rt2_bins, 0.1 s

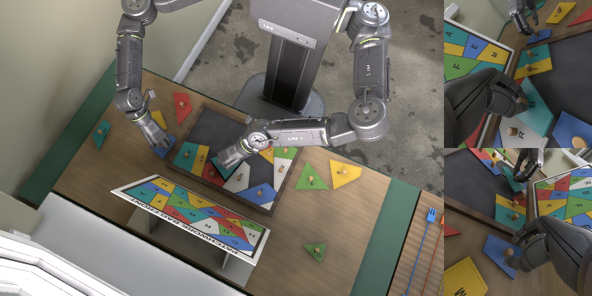R 556 -243 53, 0 0 -100, 31 95 1, 26, tips 13 20 104, 20 59 106, 5 59 106, -8 33 56, -18 33 50. L 524 -9 66, -1 0 -100, -69 73 1, 7, tips 12 -30 105, 20 -49 105, 5 -50 106, -8 -33 52, -18 -34 45. Base. Camera 933 196 1280, -33 -18 -92, -45 89 -1

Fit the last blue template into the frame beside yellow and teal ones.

0 128 128 128 128 128 128 172 128 128 128 128 128 128 128 128 128 128 128 128 128 128 128 128 128 127 127 128 129 255 128 128 128 128 128 128 128 128 128 128 128 128 128 128 128 128 128 128
